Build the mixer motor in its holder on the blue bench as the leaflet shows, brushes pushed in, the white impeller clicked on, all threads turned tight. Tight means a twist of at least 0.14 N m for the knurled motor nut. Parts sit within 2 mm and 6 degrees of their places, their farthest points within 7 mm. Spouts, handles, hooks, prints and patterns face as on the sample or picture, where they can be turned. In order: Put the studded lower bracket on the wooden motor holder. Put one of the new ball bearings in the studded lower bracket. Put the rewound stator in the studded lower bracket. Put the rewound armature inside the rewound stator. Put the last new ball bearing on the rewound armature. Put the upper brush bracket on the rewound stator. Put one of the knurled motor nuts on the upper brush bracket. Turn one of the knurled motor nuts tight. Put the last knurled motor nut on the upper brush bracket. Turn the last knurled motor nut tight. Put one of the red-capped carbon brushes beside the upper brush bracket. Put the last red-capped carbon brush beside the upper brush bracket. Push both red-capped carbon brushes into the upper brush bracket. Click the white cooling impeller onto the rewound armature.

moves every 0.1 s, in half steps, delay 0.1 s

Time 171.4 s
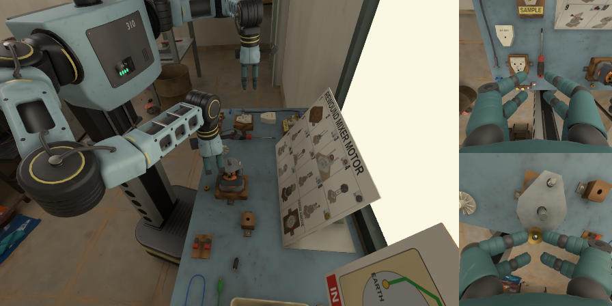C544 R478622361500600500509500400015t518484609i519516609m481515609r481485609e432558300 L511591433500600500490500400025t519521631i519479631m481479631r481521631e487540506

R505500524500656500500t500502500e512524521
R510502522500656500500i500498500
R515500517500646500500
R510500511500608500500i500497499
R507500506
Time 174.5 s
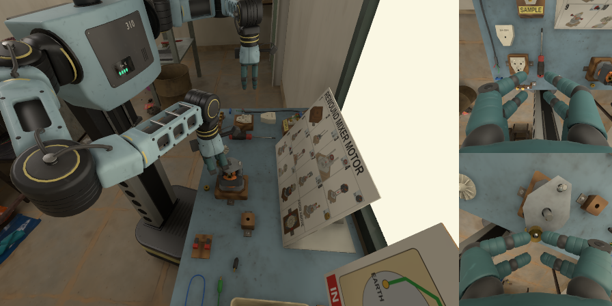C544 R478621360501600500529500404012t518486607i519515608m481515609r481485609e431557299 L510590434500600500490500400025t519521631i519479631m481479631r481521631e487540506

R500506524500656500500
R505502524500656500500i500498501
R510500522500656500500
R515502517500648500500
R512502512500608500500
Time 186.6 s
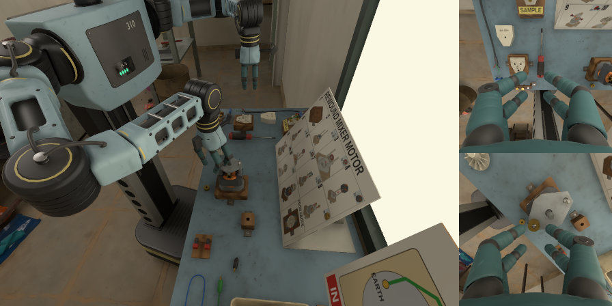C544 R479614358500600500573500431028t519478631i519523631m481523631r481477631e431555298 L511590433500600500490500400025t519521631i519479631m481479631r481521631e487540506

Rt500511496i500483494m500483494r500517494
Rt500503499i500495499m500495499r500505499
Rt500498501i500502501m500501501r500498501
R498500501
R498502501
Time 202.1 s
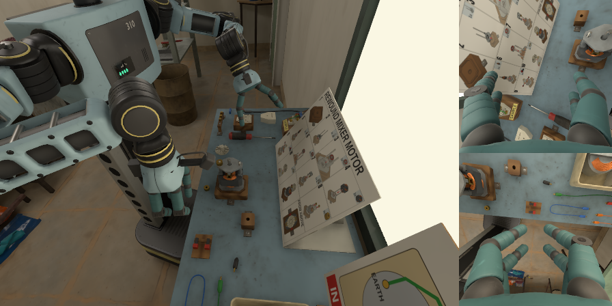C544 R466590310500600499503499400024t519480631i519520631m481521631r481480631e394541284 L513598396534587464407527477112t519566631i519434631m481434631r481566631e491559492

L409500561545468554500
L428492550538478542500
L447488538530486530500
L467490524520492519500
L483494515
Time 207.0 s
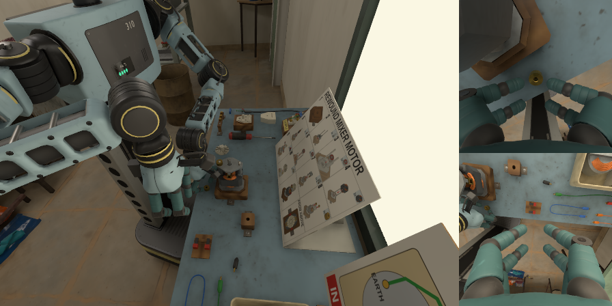C544 R466590310500600499503499400024t519480631i519520631m481521631r481480631e394541284 L463652365500600500439500421027t519521609i519478609m481478609r481522609e476584440

hold
hold
hold
hold
Lt500495500i500505500m500505500r500495500
hold
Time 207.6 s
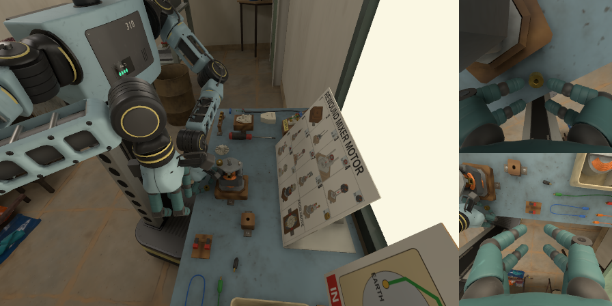C544 R466590310500600499503499400024t519480631i519520631m481521631r481480631e394541284 L463653365500600500439500421027t519521609i519478609m481478609r481522609e476585440

Lt500495500i500505500m500505500r500495500
Lt500495500i500505500m500505500r500495500
Lt500495500i500505500m500505500r500495500
Lt500495500i500505500m500505500r500495500
Lt500501500i500501500m500505500r500495500
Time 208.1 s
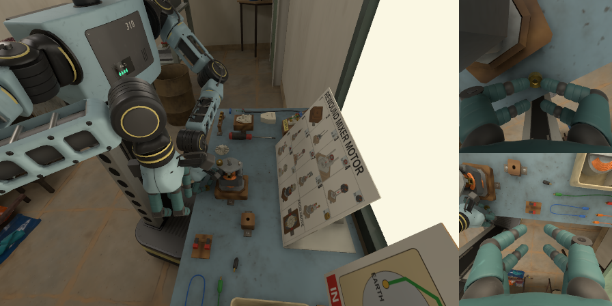C544 R466590309500600499503499400024t519480631i519520631m481521631r481480631e394541284 L463653365500600500439500421012t519513609i519485609m481486609r481514609e476585440

Lt500501500i500499500m500505500r500495500
Lm500505500r500495500
Lm500505500r500495500
Lm500505500r500495500
Lt500498499i500503499m500501499r500499499
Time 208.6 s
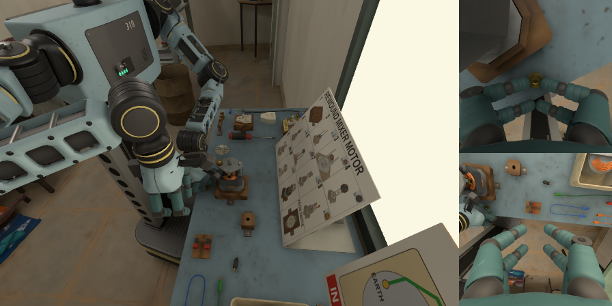C544 R466590309500600499503499400024t519480631i519520631m481521631r481480631e394541284 L463653365500600500439500421013t519514609i519485609m481493609r481507609e476585440

L498498501t500497498i500505497m500502497r500498497
L498486501
L499470503t500497499i500505498m500503498r500497498
L499460503m500503498r500497498
L499456503t500497499i500504498m500504498
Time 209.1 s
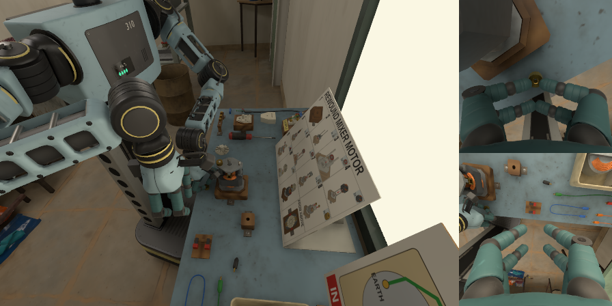C544 R466590309500600499503499400024t519480631i519520631m481521631r481480631e394541284 L463650365500600500439499421008t519512608i519488608m481494608r481506608e477584440

L501466502i500505497r500496497
Lt500496497i500506496m500505497r500495497
L499492503i500507496r500494497
Lt500495497i500507495m500506496r500494496
Li500508495r500493496
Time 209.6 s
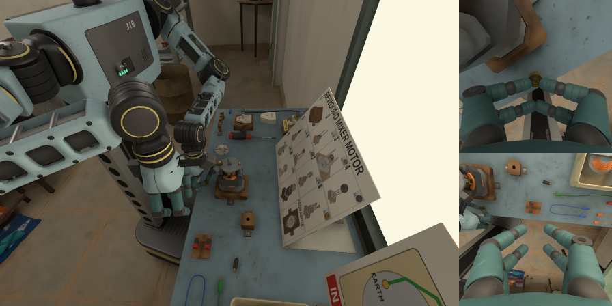C544 R466590309500600499503499400024t519480631i519520631m481521631r481480631e394541284 L464646365500600500439500421008t519512608i519488609m481494608r481506608e478583440

Lt500494496i500509494m500507495r500493495
L499494503
L499476503e509488496
L499450503e516480497
L498414501e522472494
L501382502500502500500e527466492
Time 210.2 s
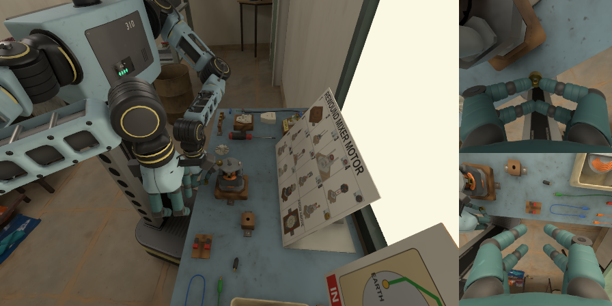C544 R466590309500600499503499400024t519480631i519520631m481521631r481480631e394541284 L463643365500600500439499421008t519512608i519487609m481494608r481505608e479582440

L510362502500516500500e532456487
L523358502502534499500e538444486
L542378500502562499500
L560406500502586499500
L571436500502602499500i500510493m500508494r500493494
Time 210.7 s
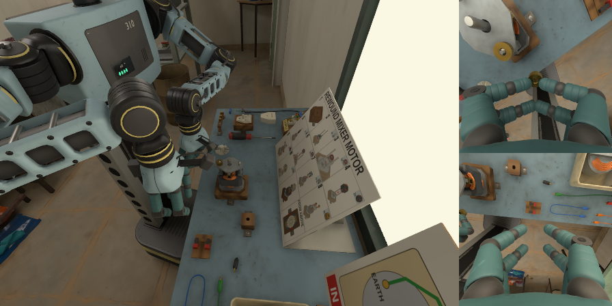C544 R465590309500600499503499400024t519480631i519520631m481521631r481480631e394541284 L468617365500600499424500435008t519512608i519487609m481494608r481505608e487571439

L575458500500610500500
L577472499500612500500
L578478501500614500500
L578480501500614500500
L578480501500614500500e520454504
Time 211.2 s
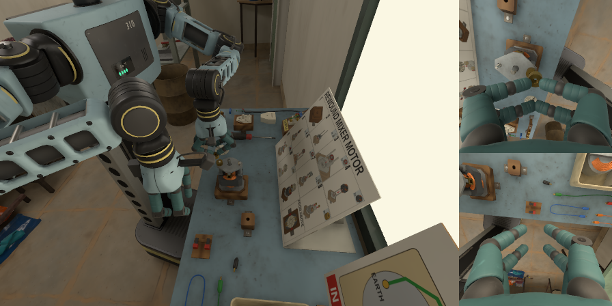C544 R466590310500600499503499400024t519480631i519520631m481521631r481480631e394541284 L483609364500600500400500504008t519512608i519488609m481494608r481505608e492562440

L580482500499614498500
L580484500499612498500
L577494499499612498500
L572508499499606498500
L554528501500582500500
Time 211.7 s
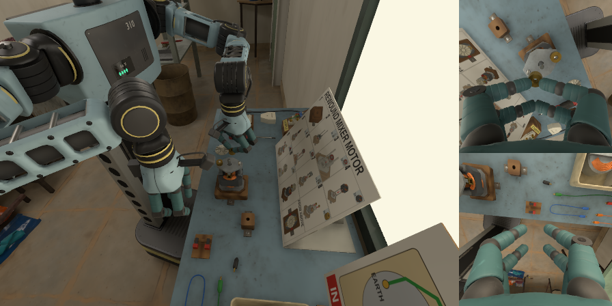C544 R466590310500600499503499400024t519480631i519520631m481521631r481480631e394541284 L497606364500600500426500567008t519512608i519488609m481494608r481505608e495555440

L534542502500554500500
L517538503
L506522504497512499500
hold
hold
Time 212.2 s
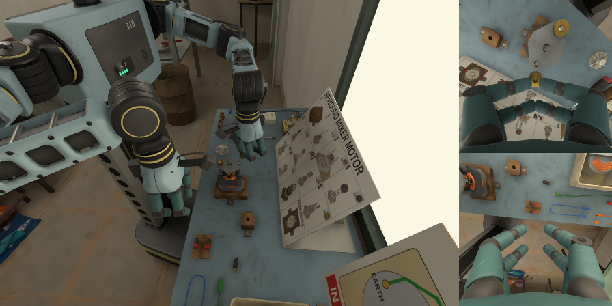C544 R466590309500600499503499400024t519480631i519520631m481521631r481480631e394541284 L505613363500600500456500590008t519512608i519488609m481494608r481505608e494556439

L499500503
hold
L496500502
L488506499
L480512496
L480516494
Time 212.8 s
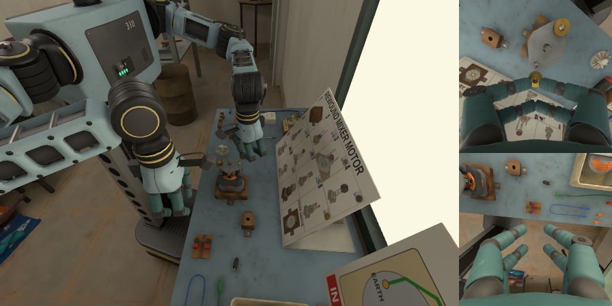C544 R466590309500600499503499400024t519480631i519520631m481521631r481480631e394541284 L504613363500600500457500590008t519512608i519488609m481494608r481505608e494556440

L483516497
L490516498
L494514501
L496510502
L497506504
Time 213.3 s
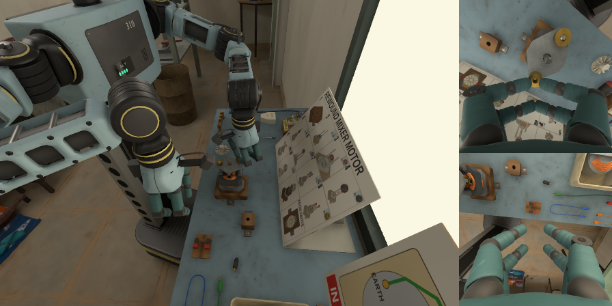C544 R466590309500600499503499400024t519480631i519520631m481521631r481480631e394541284 L502617362500600500457500590008t519512608i519488609m481494608r481505608e493558439

hold
hold
hold
L499502503502500499500
L499506503
